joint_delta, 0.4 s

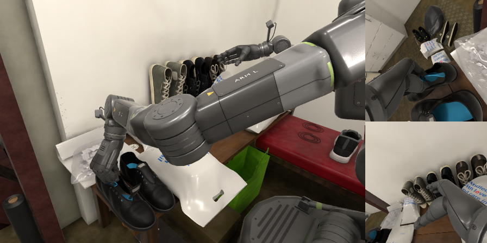R joints 33 44 -16 121 -131 46 -104, 570 -158 331, 27 85 -45, 95 -30 0, 96, tips 15 -12 123, 21 106 124, 4 106 125, -13 107 122, -28 104 102. L joints 64 47 -60 66 45 -94 109, 535 453 67, -16 -21 -96, 11 -97 20, 0, tips 15 -40 125, 20 -51 126, 7 -45 63, -10 -43 56, -22 -42 51. Torso joints 108. Camera 55 689 558, 58 -65 -49, -73 -69 5

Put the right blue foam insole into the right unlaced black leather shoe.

L505501492513484486508505t500510500i495486499m500500510r500503510l501503508
